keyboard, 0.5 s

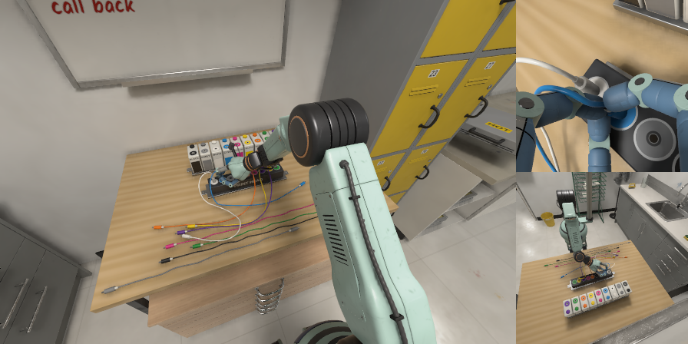R -155 571 557, -79 60 15, 61 71 36, 1, tips 0 -4 133, 15 1 130, -6 1 134. Base. Camera 646, 0 70 72, 100 0 0

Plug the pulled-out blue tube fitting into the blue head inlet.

> d9 r16 s2 i1 z34 thumb 0 -30 7 index 19 13 11 middle -24 14 12 B 0 0 -0.1
